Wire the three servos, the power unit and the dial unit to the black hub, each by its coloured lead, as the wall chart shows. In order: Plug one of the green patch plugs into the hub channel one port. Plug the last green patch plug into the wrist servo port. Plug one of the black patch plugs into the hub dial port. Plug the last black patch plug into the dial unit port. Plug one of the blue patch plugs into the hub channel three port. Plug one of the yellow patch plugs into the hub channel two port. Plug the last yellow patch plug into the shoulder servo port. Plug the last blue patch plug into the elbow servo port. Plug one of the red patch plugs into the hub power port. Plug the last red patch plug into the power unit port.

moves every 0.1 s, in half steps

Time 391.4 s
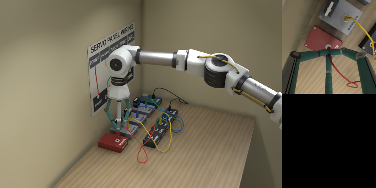C527 R476681533496600501591504459001t500493700i506504699m494503699e568610515

hold
hold
hold
hold
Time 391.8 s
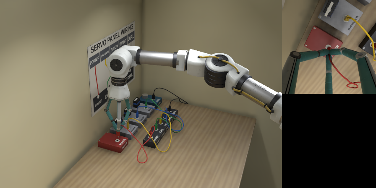C527 R476681533496600501591504459001t500493700i506504699m494503699e568610515

hold
hold
hold
hold
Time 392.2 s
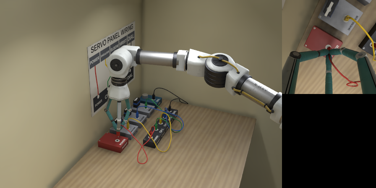C527 R476681533496600501591504459001t500493700i506504699m494503699e568610515

hold
hold
hold
hold
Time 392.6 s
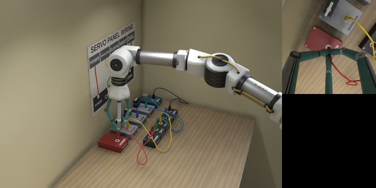C527 R476681533496600501591504459001t500493700i506504699m494503699e568610515

hold
hold
R500504493
R497512490
hold
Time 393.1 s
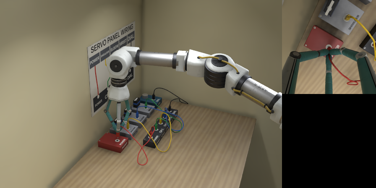C527 R476683532496600501591504459001t500493700i506504699m494503699e568610515

R498506494
hold
hold
hold
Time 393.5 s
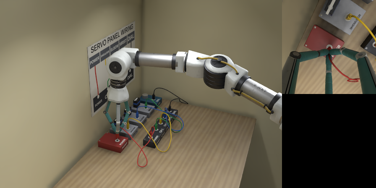C527 R475683532496600501591504459001t500493700i506504699m494503699e567610515

hold
hold
hold
R504498495
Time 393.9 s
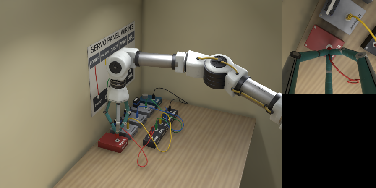C527 R475683532496600501591504459001t500493700i506504699m494503699e567611515

R504502495
R504504495
R504504495
R504504495
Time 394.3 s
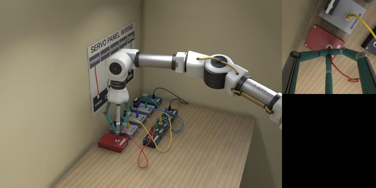C527 R475684532496600501591504459001t500493700i506504699m494503699e567611515

R504504495
hold
hold
hold
R500500500
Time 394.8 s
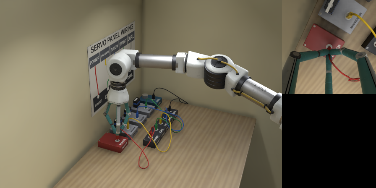C527 R475685531496600501591504459001t500493700i506504699m494503699e568611515

R500502503
R500506503
R501508502
R502508499t500504498i496497498m504498498
